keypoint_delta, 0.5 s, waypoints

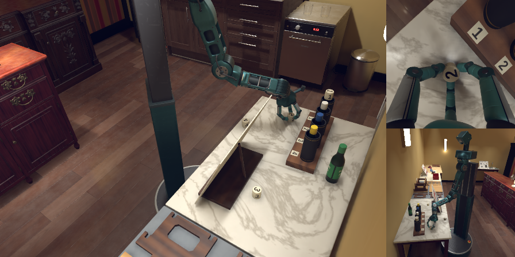R 422 916 1165, 33 95 0, -24 8 -97, 29, tips 0 -22 152, 20 12 152, -20 12 152. Base. Camera 946, -4 64 77, 100 7 0

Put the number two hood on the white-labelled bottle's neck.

R527349473494502482497500511t500508497i489494496m511494496 B500500500
